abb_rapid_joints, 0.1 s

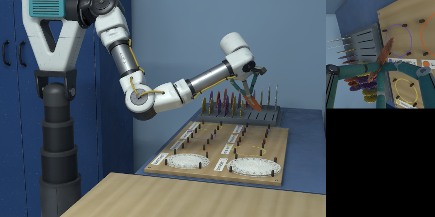R joints -30 24 86 101 -104 87 -14, 220 -697 959, 73 -11 -67, -46 66 -60, 0, tips 0 -7 199, 4 3 199, -4 3 199. Torso joints 386. Base. Camera -1578 -878 1300, 94 27 -22, 28 -96 0
MoveAbsJ [-30.0,24.3,85.6,100.7,-103.8,87.1,-13.8], vmax, fine, tool0;
g_MoveTo 0.0;
Set_thumb [0.0,-7.2,198.6];
Set_index [3.8,3.3,199.0];
Set_middle [-4.3,3.3,198.7];
Set_torso [386.1];
Set_base [0.0,0.0,0.0];

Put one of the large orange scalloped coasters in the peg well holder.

MoveAbsJ [-33.2,20.8,88.3,99.7,-101.9,85.9,-29.8], vmax, fine, tool0;
g_MoveTo 11.5;
Set_thumb [0.0,6.5,193.6];
Set_index [-13.9,-7.9,190.1];
Set_middle [12.2,-6.5,190.8];
